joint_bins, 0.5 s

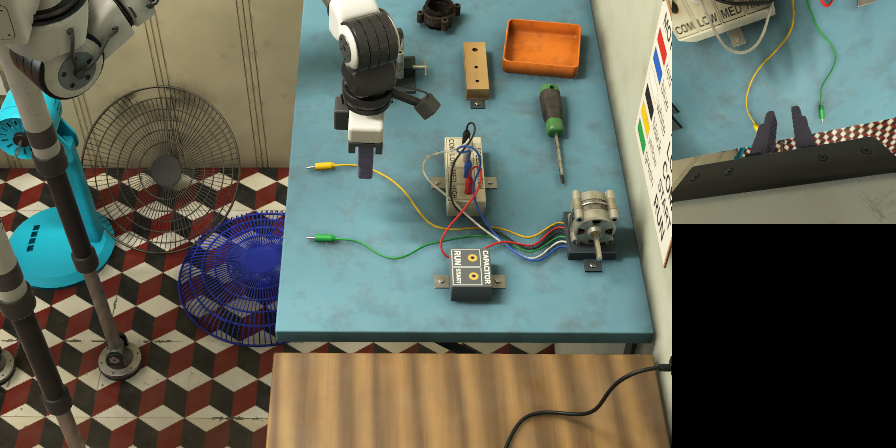R joints -41 108 87 109 71 88 116, 681 -116 95, -4 1 -100, -6 -100 -1, 22. Torso joints 536. Camera 684 -1260 1238, -3 67 -74, 100 0 -4

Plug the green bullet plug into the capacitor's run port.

164 109 143 96 83 157 125 52 128
